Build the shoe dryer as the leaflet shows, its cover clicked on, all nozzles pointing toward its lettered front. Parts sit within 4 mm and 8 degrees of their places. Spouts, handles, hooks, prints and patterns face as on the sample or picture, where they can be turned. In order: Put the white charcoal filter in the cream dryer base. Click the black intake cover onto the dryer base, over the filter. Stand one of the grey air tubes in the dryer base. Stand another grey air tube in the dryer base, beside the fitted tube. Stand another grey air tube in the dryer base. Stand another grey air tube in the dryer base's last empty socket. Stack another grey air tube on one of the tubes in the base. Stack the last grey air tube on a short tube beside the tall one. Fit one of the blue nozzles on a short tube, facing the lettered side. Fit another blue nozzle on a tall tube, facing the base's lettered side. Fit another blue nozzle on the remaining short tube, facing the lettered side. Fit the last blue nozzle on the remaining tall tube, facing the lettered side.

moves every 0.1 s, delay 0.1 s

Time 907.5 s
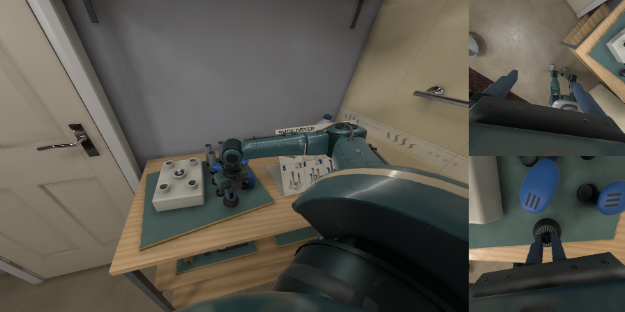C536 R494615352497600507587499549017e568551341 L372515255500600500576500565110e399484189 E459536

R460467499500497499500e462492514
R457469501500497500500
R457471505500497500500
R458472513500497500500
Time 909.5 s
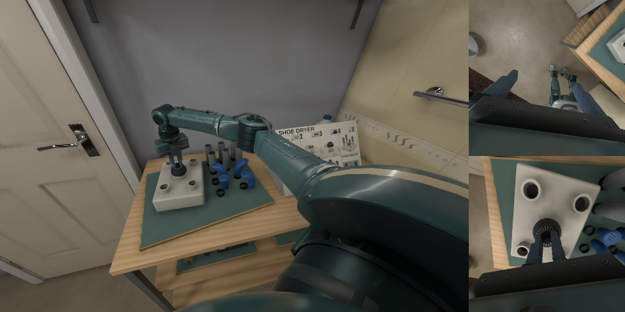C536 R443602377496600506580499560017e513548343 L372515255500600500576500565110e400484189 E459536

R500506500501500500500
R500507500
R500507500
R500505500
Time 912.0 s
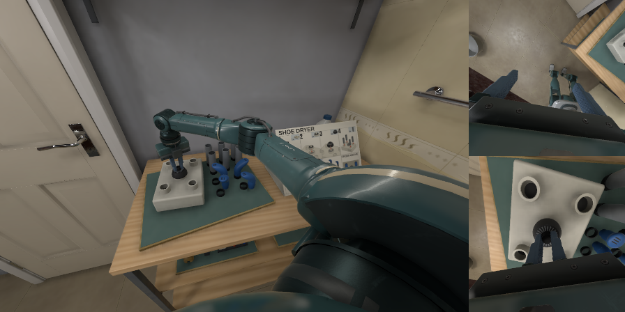C536 R443605378496600507580499560017e513550343 L372515255500600500576500565110e400484189 E459536

hold
hold
hold
hold
R502492500501500500500
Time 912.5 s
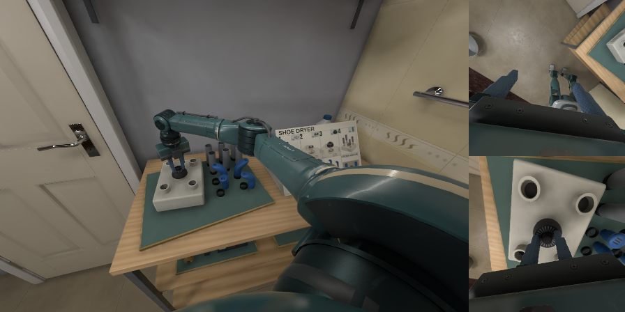C536 R443606378496600506580500560029e513550343 L372515255500600500576500565110e400484189 E459536

R504483500503501500524
R510478503506503503500e522488508
R518481506510506505500
R523485509512507506500
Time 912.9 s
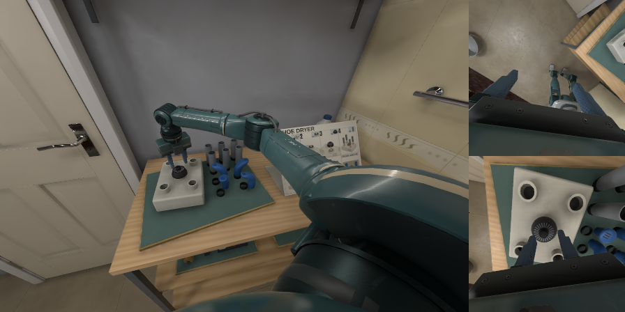C536 R447598379493599516583497556052e522546346 L372515255500600500576500565110e400484189 E459536

R524488509513507506500
R524492509514508506500
R523495508514508507500
R522498508514508507500
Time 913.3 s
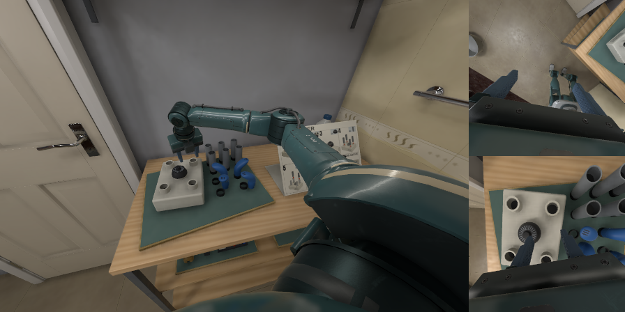C536 R457594382487592537589495546053e538545348 L372515255500600500576500565110e400484189 E459536

R522500509514508507500
R522503511514508506500
R523505512515508506500
R522506513515507507500
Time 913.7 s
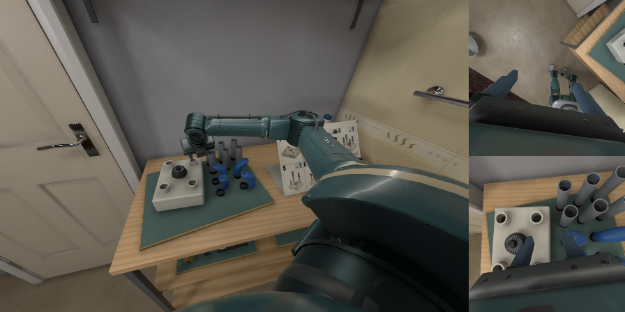C536 R466594386484580557594495534053e550547347 L372515255500600500576500565110e400484189 E459536

R522509514514507507500
R521510516512507506500
R518511517511506505500
R511512516508504503500
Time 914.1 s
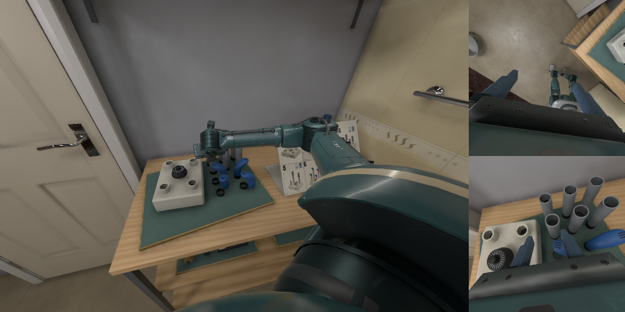C536 R475598393483566573597498524053e558551345 L372515255500600500576500565110e400484189 E459536

R504511513504502502500
R500506508
R500503503
hold
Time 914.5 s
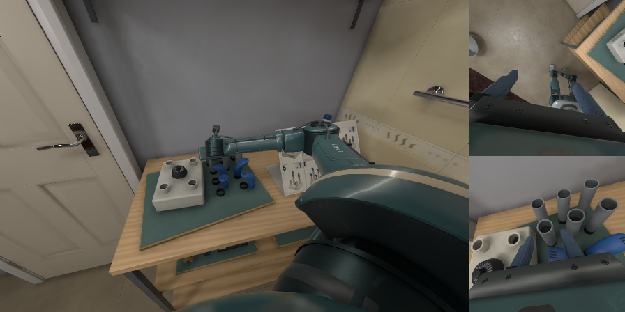C536 R476601396483563576597499522053e558552344 L372515255500600500576500565110e400484189 E459536

hold
R498505505
R496510511
R495514515500501500500
R496514516
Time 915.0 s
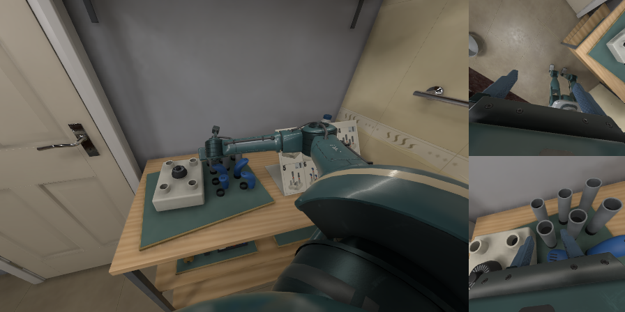C536 R475604399484564575597499522053e556554345 L372515255500600500576500565110e400484189 E459536

R496513515
R497511513
R498507508
R499504504500500500476
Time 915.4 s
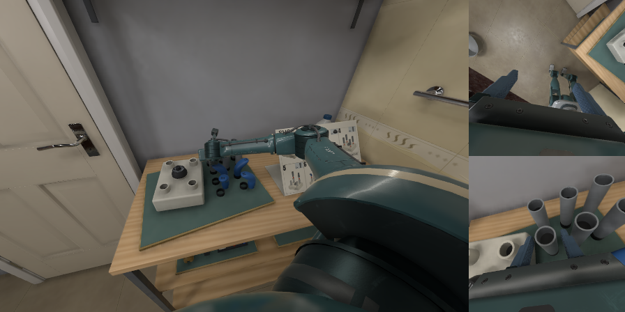C536 R474609405484564576598499522053e552556345 L372515255500600500576500565110e400484189 E459536

R500502502
R500501502e498497501
hold
hold
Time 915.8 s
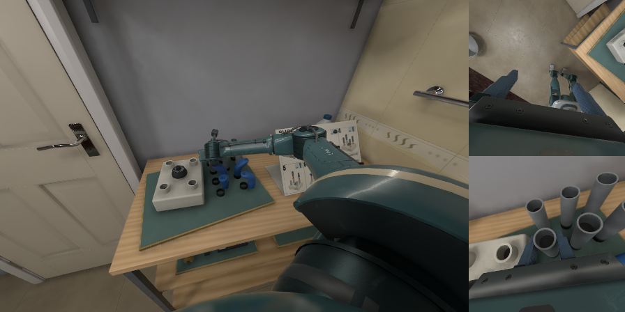C536 R474610406484564576598498522035e552555345 L372515255500600500576500565110e400484189 E459536

R500500500
R500500500500500500494
R500498500
R500489500
R500478500
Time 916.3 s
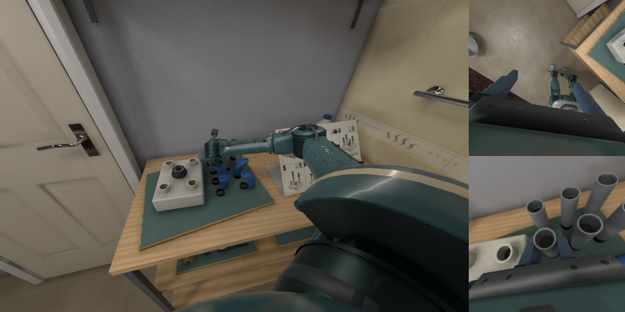C536 R474608406484564575598498522034e552555345 L372515255500600500576500565110e400484189 E459536

R497465498500499500500
R492456496500498500500
R483453493500497500500
R474456490500496500500
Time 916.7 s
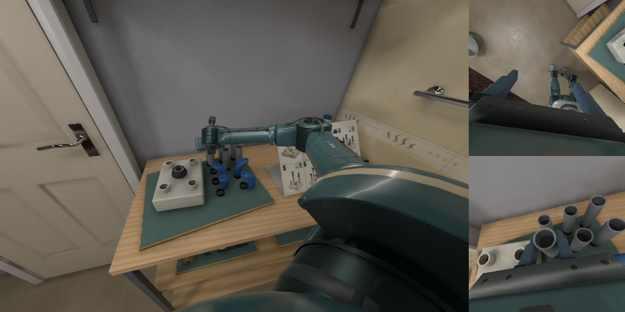C536 R470591405482564575597499524034e552549346 L372515255500600500576500565110e400484189 E459536

R463464487500496500500
R456474487500496500500
R450485488500496500500e457491502
R448493490500496500500
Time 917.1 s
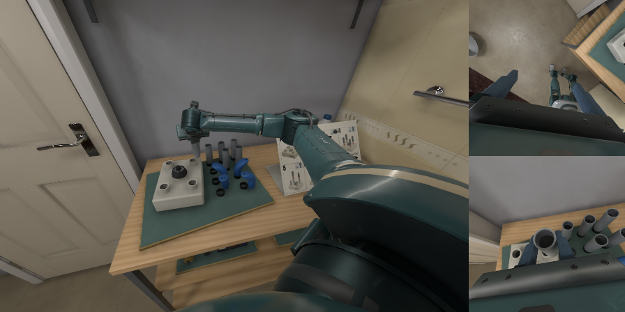C536 R452579400478564574596499530034e538544348 L372515255500600500576500565110e400484189 E459536

R446499492501496500500
R448502493500497501500
R455505495500497501500
R465508497
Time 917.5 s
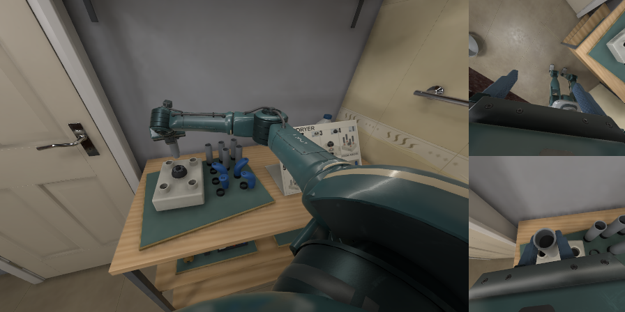C536 R431580397474564572594499534034e519544345 L372514255500600500576500565110e400484189 E459536

R479511498
R492512499
R499509500
hold
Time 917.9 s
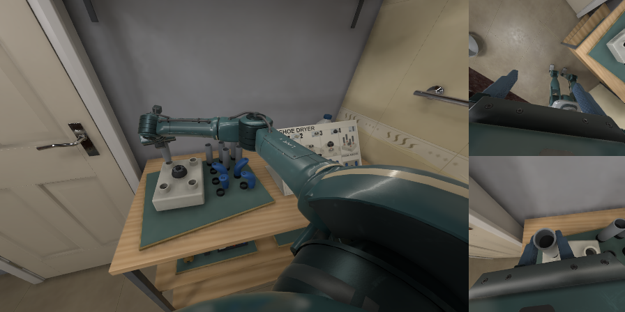C536 R425584397474564572594499535034e513547343 L372514255500600500576500565110e400484189 E459536

hold
hold
R500501499500499500500
R501502499
R501503499
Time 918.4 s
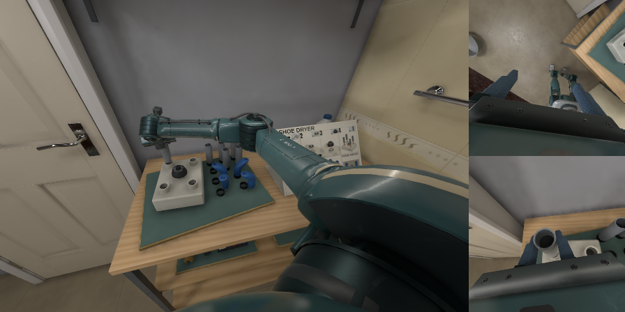C536 R425585397473564572593499536034e514547343 L372514255500600500576500565110e400484189 E459536

R500503500
R500504500
R500506500500500499500
R500508500
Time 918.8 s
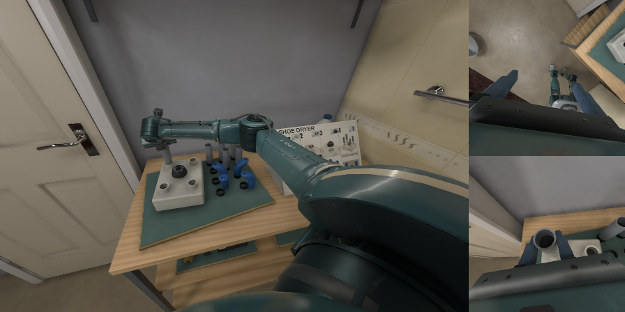C536 R426586397473564572593499536034e514548343 L372514255500600500576500565110e400484189 E459536

R500509500
R500510500499500500500
R500514501
R500514501498500499500
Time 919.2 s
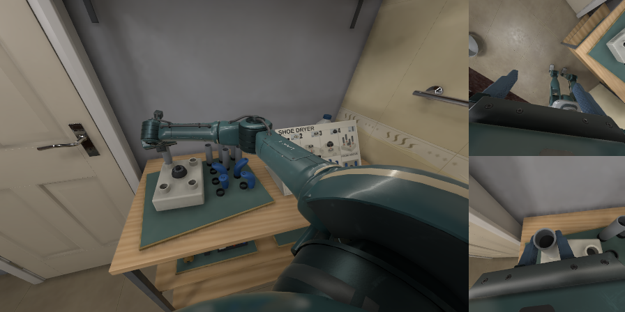C535 R425588397473563572593499536034e513549344 L372514255500600500576500565110e399484189 E459536

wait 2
R500508500
R500509500
R500512500
R500516500
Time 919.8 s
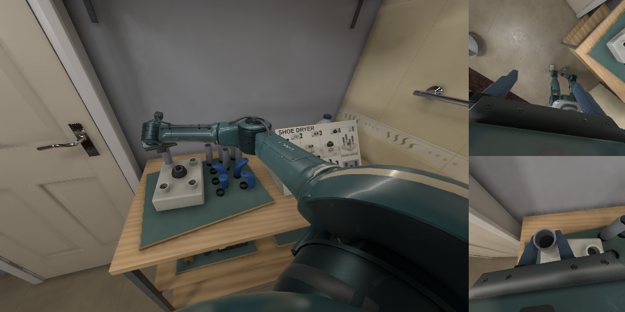C535 R425589397473564572593498536034e513549343 L372514255500600500576500565110e399484189 E459536

R500518500498500499500
R500518500
R500515500
hold
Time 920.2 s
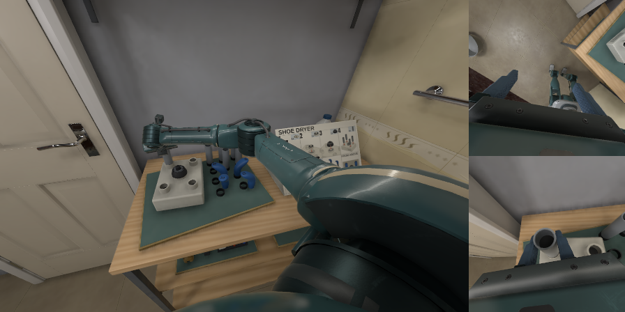C535 R425591397474564572593498536034e512550343 L372514255500600500576500565110e399484189 E459536

R500513500497500499500
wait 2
R500507500499500499500
R500502500500500500519
R500500500
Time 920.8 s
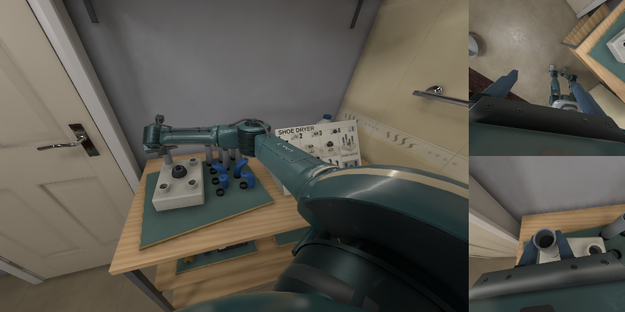C535 R425591397473563573593498536034e513550343 L372514255500600500576500565110e400484189 E459536

hold
hold
hold
hold
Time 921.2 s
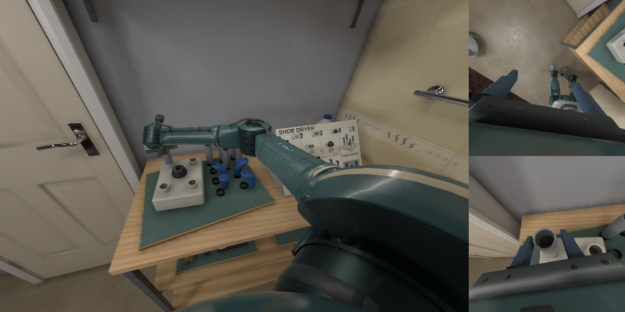C536 R425591397473564572593499536053e513550343 L372514255500600500576500565110e400484189 E459536

hold
hold
R503494494
R507488486
R510484481
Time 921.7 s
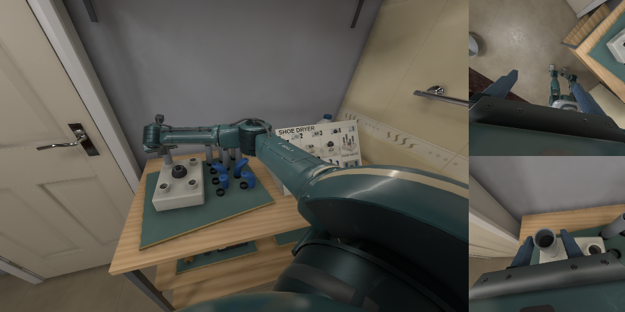C536 R426590395473564572593499536053e515549344 L372514255500600500576500565110e400484189 E459536

R514484480
R525485480
R538489481500500499500
R547495488e544495507
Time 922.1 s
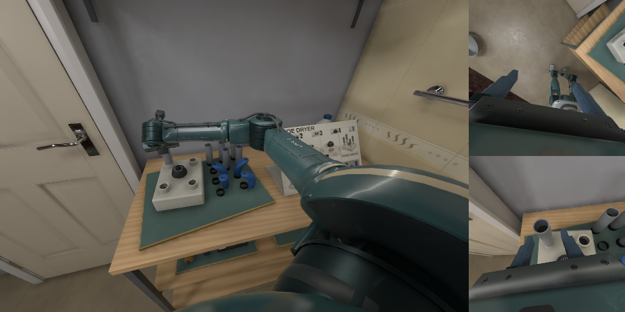C536 R435583386473563572593499536053e526547347 L372515255500600500576500565110e400484189 E459536

R550500495e550494505
R550506504e549500501
R549511510e549503498 Le500501500
R548513516
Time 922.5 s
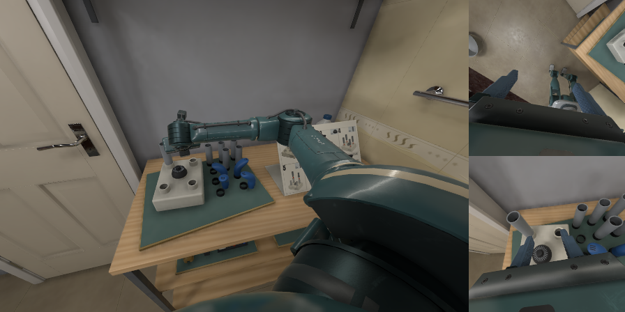C536 R455584385473563573593498536053e547547347 L372516255500600500576500565110e399484188 E459536

R546516518
R545516519
R545517519
R544517519500500501500
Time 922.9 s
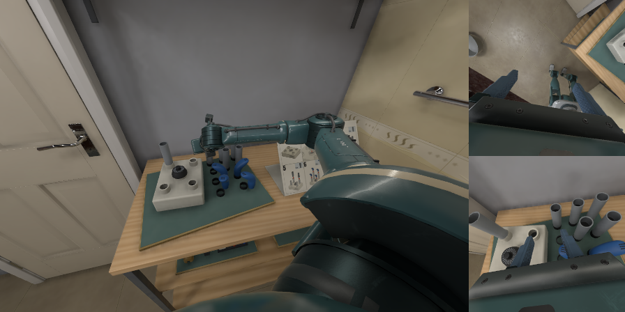C536 R475590392473564572593498536053e565548343 L372515255500600500576500565110e400484189 E459536

R542518518
R535517517
R526515516
R514513513
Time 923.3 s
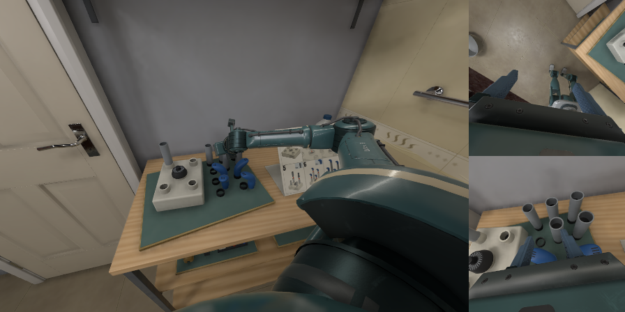C536 R492598399473563572593499536053e577548337 L372515255500600500576500565110e399484189 E459536

R504510510
R499506506
hold
hold
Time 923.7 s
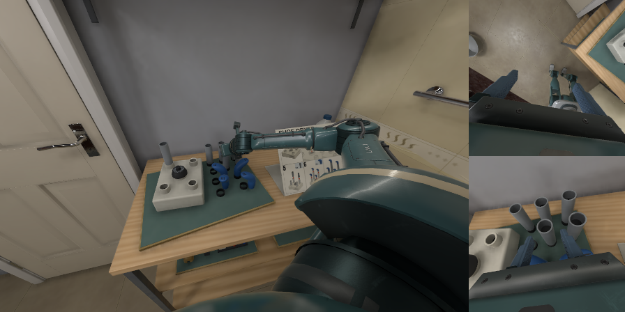C536 R494601403473564572593498536053e576548338 L372515255500600500576500565110e400484189 E459536

hold
R497505505
R494510510500501500500
R493514513
